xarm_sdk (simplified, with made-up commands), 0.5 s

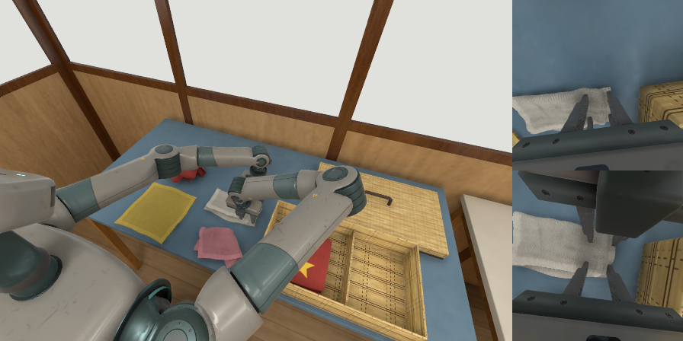R 549 -135 799, 19 0 -98, 0 -100 0, 44. L 622 -137 800, -20 0 -98, 0 -100 0, 44. Base. Camera 63 -366 1658, 64 26 -72, 38 -93 1
right.set_servo_cartesian([549.0, -135.3, 799.5, -179.8, -11.1, 0.1])
right.set_gripper_position(294)
left.set_servo_cartesian([621.6, -137.4, 800.4, -179.8, 11.3, -0.1])
left.set_gripper_position(294)
base.move(0.0, 0.0, 0.0)

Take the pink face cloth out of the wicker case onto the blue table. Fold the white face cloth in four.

right.set_servo_cartesian([549.3, -134.6, 795.3, -179.7, -11.1, 0.1])
right.set_gripper_position(254)
left.set_servo_cartesian([622.0, -136.9, 795.9, -179.8, 11.2, 0.0])
left.set_gripper_position(253)
